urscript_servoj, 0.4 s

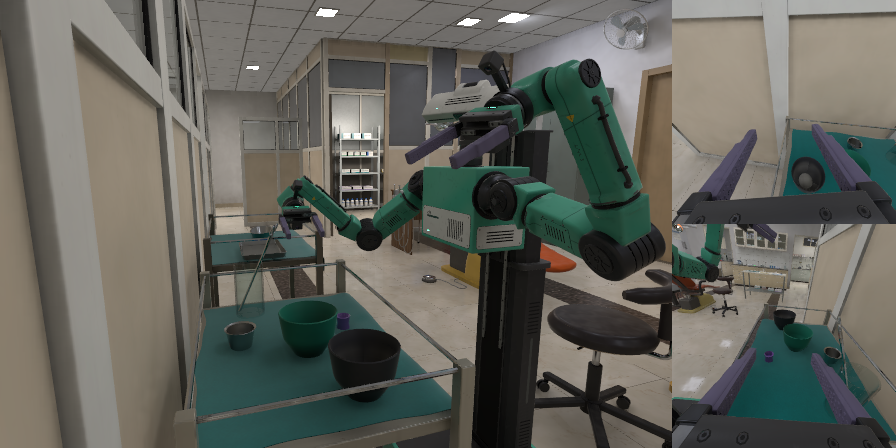R joints 37 25 -2 97 102 -98 131, 495 -87 967, -1 95 -30, 100 1 0, 80. L joints -4 71 67 115 -107 91 15, 413 415 1164, 89 16 -43, 21 -98 6, 80. Torso joints 651. Camera 703 896 1164, -28 -94 -17, -96 29 -1
servoj([0.6391, 0.4331, -0.0302, 1.6859, 1.7747, -1.7040, 2.2916]) # right
rq_move(0) # right
servoj([-0.0772, 1.2439, 1.1690, 2.0031, -1.8591, 1.5931, 0.2699]) # left
rq_move(0) # left
set_torso([0.651])

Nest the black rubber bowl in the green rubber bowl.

servoj([0.6389, 0.4323, -0.0310, 1.6843, 1.7737, -1.7037, 2.2904]) # right
servoj([-0.1018, 1.1885, 1.1416, 2.0301, -1.8749, 1.5790, 0.2622]) # left
rq_move(32) # left
